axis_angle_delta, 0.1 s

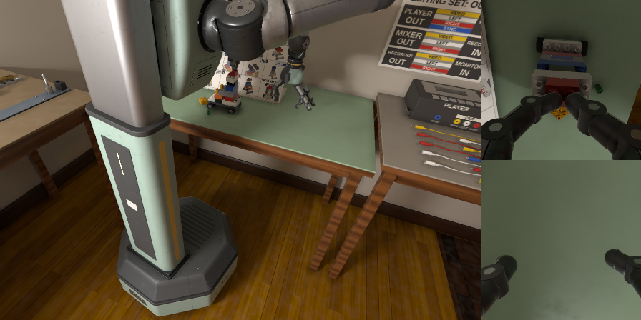R 461 -242 816, 0 0 -100, -1 -100 0, 76, tips 0 -48 145, 23 103 129, 0 46 146, -23 103 129. L 383 -30 934, 0 0 -100, -98 -19 0, 2, tips 0 13 145, 23 -103 129, 0 -6 146, -23 -98 133. Base. Camera -510 -574 1299, 68 37 -63, 52 -85 7

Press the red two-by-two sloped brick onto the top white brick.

right position: 0.0 0.0 0.0; gripper: 7.6; thumb: 0.0 0.0 0.0; index: 0.0 0.0 0.0; middle: 0.0 0.1 0.0; ring: 0.0 0.0 0.0
left position: -0.2 0.1 -0.9; rotation: 0.41 0.83 -0.37 0.2; gripper: 0.0; thumb: 0.0 -0.4 0.0; index: 0.0 0.0 0.0; middle: 0.0 0.2 0.0; ring: 0.0 -0.4 -0.4
base: 0.0 0.0 0.0
